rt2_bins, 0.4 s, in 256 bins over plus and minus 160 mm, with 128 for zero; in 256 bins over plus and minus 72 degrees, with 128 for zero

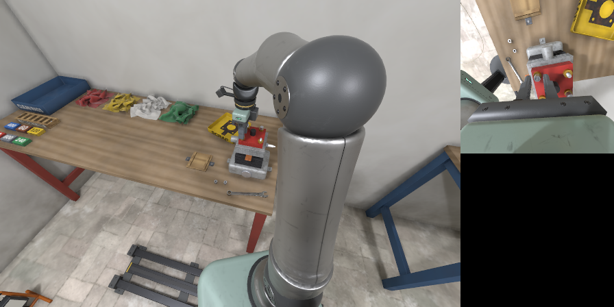R 500 5 228, 0 0 -100, 86 -52 0, 25. Head -10 48. Camera 10 137 680, 65 -11 -75, -17 -99 0

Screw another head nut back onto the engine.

0 112 148 141 128 128 165 193 128 128
